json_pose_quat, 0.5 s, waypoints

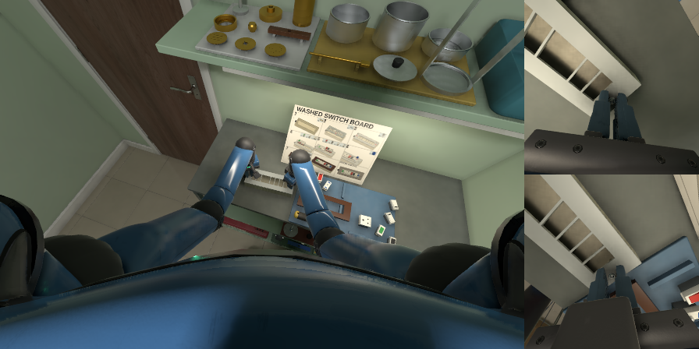R 498 -130 897, 0 0 -100, 72 -69 0, 15. L 551 75 897, 0 0 -100, -32 95 0, 12. Base. Camera 95 1 1752, 47 1 -88, 2 -100 0
{"right": {"position": [0.498, -0.130, 0.897], "rotation": [0.001, -0.919, -0.394, -0.001], "gripper": 0.015}, "left": {"position": [0.551, 0.075, 0.897], "rotation": [0.000, -0.164, 0.987, -0.001], "gripper": 0.012}, "base": [0.000, 0.000, 0.000]}

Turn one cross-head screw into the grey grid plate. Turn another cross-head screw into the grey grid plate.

{"right": {"position": [0.499, -0.130, 0.897], "rotation": [0.001, -0.919, -0.395, -0.001], "gripper": 0.000}, "left": {"rotation": [0.001, -0.163, 0.987, -0.001], "gripper": 0.000}}
